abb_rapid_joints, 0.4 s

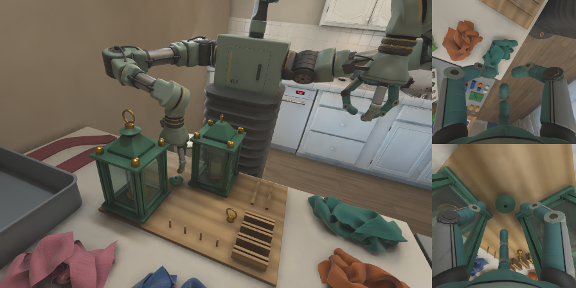R joints 85 33 -99 111 -128 98 114, 444 -126 97, 0 -1 -100, -44 90 0, 67, tips 0 -44 147, 35 20 147, -34 20 147. L joints 137 68 -112 115 -112 129 -124, 369 370 361, 0 0 -100, -56 -83 0, 29, tips 0 23 133, 19 -11 133, -20 -11 133. Torso joints 392. Base. Camera 963 185 530, -83 -27 -50, -36 93 9
T_ROB_R: MoveAbsJ [84.9,32.8,-98.7,111.5,-128.1,97.5,114.0], vmax, fine, tool0;
T_ROB_R: g_MoveTo 66.8;
T_ROB_R: Set_thumb [0.0,-44.3,146.8];
T_ROB_R: Set_index [34.8,20.0,146.7];
T_ROB_R: Set_middle [-34.4,19.9,146.8];
T_ROB_L: MoveAbsJ [136.7,68.0,-112.2,115.0,-111.8,128.6,-124.0], vmax, fine, tool0;
T_ROB_L: g_MoveTo 29.1;
T_ROB_L: Set_thumb [0.0,22.8,132.9];
T_ROB_L: Set_index [19.4,-11.1,132.6];
T_ROB_L: Set_middle [-19.6,-11.0,132.8];
Set_torso [391.8];
Set_base [0.0,0.0,0.0];

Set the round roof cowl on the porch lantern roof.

T_ROB_R: MoveAbsJ [80.5,31.7,-99.9,109.7,-131.7,94.6,115.6], vmax, fine, tool0;
T_ROB_R: g_MoveTo 55.8;
T_ROB_R: Set_thumb [0.0,-39.6,146.9];
T_ROB_R: Set_index [34.4,19.9,147.0];
T_ROB_R: Set_middle [-34.2,20.0,147.0];
T_ROB_L: MoveAbsJ [136.7,68.0,-112.2,115.1,-111.8,128.6,-124.0], vmax, fine, tool0;
T_ROB_L: g_MoveTo 28.8;
T_ROB_L: Set_thumb [0.0,22.7,132.9];
T_ROB_L: Set_index [19.5,-11.1,132.5];
T_ROB_L: Set_middle [-19.8,-11.2,133.0];
Set_base [0.0,0.1,0.0];
